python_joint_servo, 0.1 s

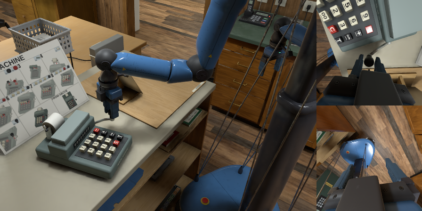R joints -1 -37 131 0 -94 1, 210 -215 943, 0 0 -100, 0 -100 0, 94. L joints 66 6 97 0 -103 38, 238 575 948, 0 0 -100, 97 24 0, 35. Torso joints 829. Base. Camera -570 818 1636, 69 -38 -62, -46 -89 3
right.servo_j([-0.010, -0.649, 2.290, -0.001, -1.642, 0.009])
right.gripper.move(0.094)
left.servo_j([1.155, 0.104, 1.693, -0.003, -1.796, 0.657])
left.gripper.move(0.035)
torso.move(0.829)
base.move(0.000, 0.000, 0.000)

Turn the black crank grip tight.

left.servo_j([1.155, 0.106, 1.692, -0.003, -1.798, 1.129])
